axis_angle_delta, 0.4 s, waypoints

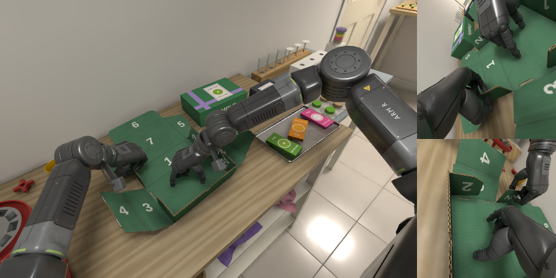R 526 -3 17, 0 0 -100, 54 84 0, 52, tips 16 3 125, 16 95 126, 6 44 72, -10 41 64, -21 40 57. L 647 109 49, 24 4 -97, -18 98 0, 0, tips 17 -35 107, 20 -49 106, 6 -46 69, -10 -40 59, -21 -40 53. Base. Camera 167 178 585, 57 -43 -70, -63 -77 -4

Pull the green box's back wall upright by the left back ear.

right position: -0.2 -0.6 -1.9; rotation: 0.74 -0.67 0.05 0.7; gripper: 5.7; thumb: -0.1 -0.5 0.0; index: 0.0 0.1 0.0; middle: 0.0 0.0 0.0; ring: 0.0 0.0 0.1; little: 0.0 -0.1 0.1
left position: -3.3 -0.3 1.0; rotation: -0.12 0.88 0.47 0.2; thumb: 0.3 -1.7 -1.0; index: 0.3 1.2 -1.0; middle: 0.0 0.0 -0.4; ring: -0.1 -0.2 -0.3; little: 0.0 -0.1 -0.3
base: 0.0 0.0 0.0
